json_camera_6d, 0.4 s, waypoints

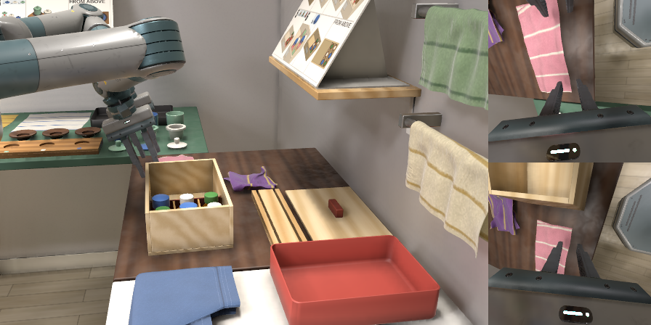R -254 19 1335, 32 86 39, -93 36 -5, 36. L -284 -36 1483, 32 86 39, -93 36 -5, 36. Base. Camera 532, 0 -94 -35
{"right": {"position": [-0.254, 0.019, 1.335], "rotation": [0.188, 0.349, -0.918, -0.930, 0.364, -0.052], "gripper": 0.036}, "left": {"position": [-0.284, -0.036, 1.483], "rotation": [0.182, 0.346, -0.920, -0.930, 0.365, -0.047], "gripper": 0.036}, "base": [0.000, 0.000, 0.000]}

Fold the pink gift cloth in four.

{"right": {"position": [-0.246, -0.013, 1.311], "rotation": [0.238, 0.341, -0.909, -0.932, 0.344, -0.115], "gripper": 0.039}, "left": {"position": [-0.279, -0.043, 1.479], "rotation": [0.276, 0.337, -0.900, -0.919, 0.366, -0.145], "gripper": 0.036}, "base": [0.000, 0.000, 0.000]}
